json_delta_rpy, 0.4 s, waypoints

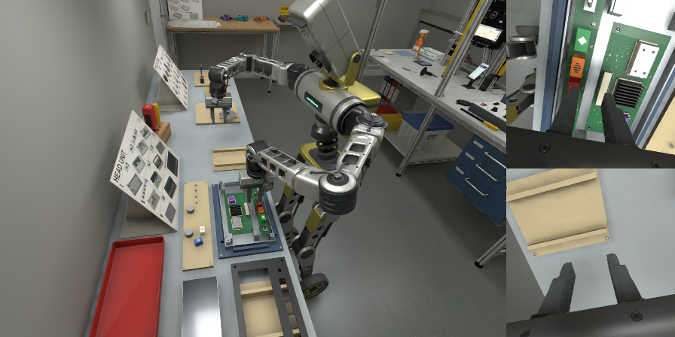R 380 -290 1032, 0 0 -100, 98 -19 0, 40. L 373 133 949, 0 0 -100, 98 -19 0, 28. Base. Camera 653 736 1645, -31 -70 -64, -93 37 5

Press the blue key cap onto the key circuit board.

{"right": {"position": {"x": -0.1, "y": 0.0, "z": 0.4}}, "left": {"position": {"x": 70.4, "y": 19.9, "z": 14.5}, "rotation": {"roll": -0.1, "pitch": 0.3, "yaw": -26.2}}}
